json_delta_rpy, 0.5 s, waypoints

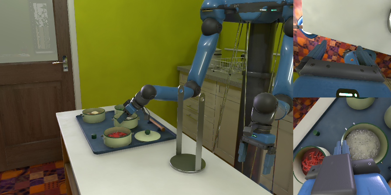R 598 -428 70, 27 -64 -72, -92 -38 -1, 6. L 570 245 61, 16 -1 -99, -32 -95 -4, 94. Base. Camera 1426 502 533, -72 -65 -27, -67 74 0

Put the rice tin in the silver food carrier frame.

{"right": {"position": {"x": -72.3, "y": 163.9, "z": 82.5}, "rotation": {"roll": -0.6, "pitch": 0.2, "yaw": 26.2}, "grip": 0.00}, "left": {"position": {"x": -0.3, "y": 0.3, "z": 0.1}, "rotation": {"roll": 0.0, "pitch": -0.1, "yaw": 0.0}}, "base": {"forward": -0.1, "left": -0.2, "turn_left": 0.0}}
